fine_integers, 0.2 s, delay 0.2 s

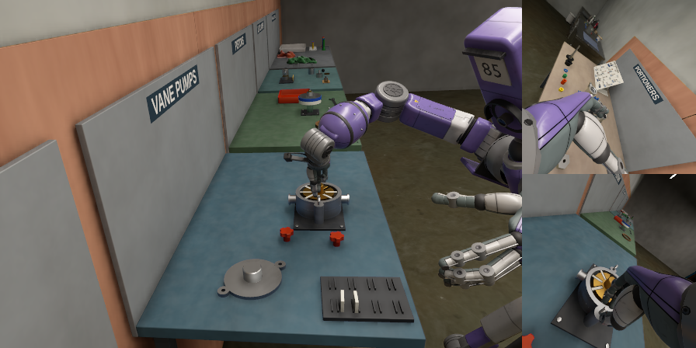R 568 -222 133, -3 -2 -100, -5 -100 3, 14, tips 15 32 125, 24 61 125, 6 61 126, -10 40 66. L 400 406 397, 95 -20 -22, -13 -95 29, 96, tips 15 12 123, 21 -106 124, 4 -106 125, -13 -107 122. Base. Camera 572 873 698, 13 -90 -42, -99 -12 -6
56761,-22214,13309,31159,-727,-382,1420,1538,3206,12458,2368,6136,12529,611,6116,12573,-984,4026,6601,39970,40587,39731,22299,1034,17298,9600,1503,1196,12309,2111,-10564,12424,395,-10617,12530,-1256,-10692,12153,0,0,0

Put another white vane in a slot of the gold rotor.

55651,-14941,12599,30988,4204,-267,1397,1541,3252,12463,2366,6143,12528,609,6123,12571,-984,4024,6584,39962,40584,39739,22296,1032,17300,9600,1501,1196,12309,2112,-10563,12425,394,-10616,12531,-1257,-10692,12153,-11,-19,0
